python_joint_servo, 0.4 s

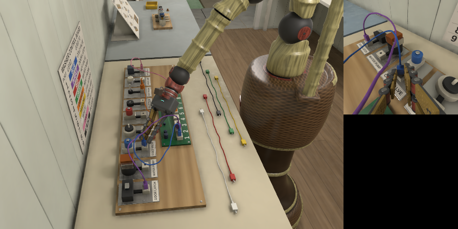R joints -23 -3 96 52 107 35 43, 574 396 63, 35 74 -58, 90 -43 0, 16. Torso joints 276. Base. Camera 348 1179 807, 13 -78 -62, -99 -15 -1
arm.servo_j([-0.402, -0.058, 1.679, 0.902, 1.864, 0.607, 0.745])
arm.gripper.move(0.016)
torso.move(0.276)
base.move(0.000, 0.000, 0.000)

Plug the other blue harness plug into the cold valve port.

arm.servo_j([-0.401, -0.059, 1.677, 0.905, 1.859, 0.607, 0.749])
arm.gripper.move(0.027)
